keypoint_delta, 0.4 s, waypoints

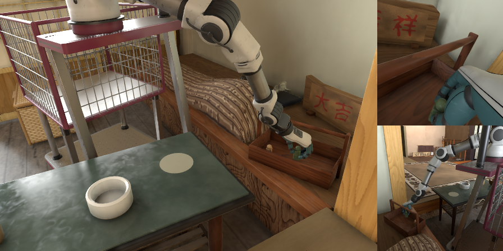R 393 640 909, 9 96 27, 95 0 -33, 19, tips 15 29 124, 21 63 125, 4 63 125, -12 58 121. Camera 1002, -3 48 88, 100 6 0

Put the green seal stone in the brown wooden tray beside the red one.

R505532514516501494488501503t500516495i500490497m500491496
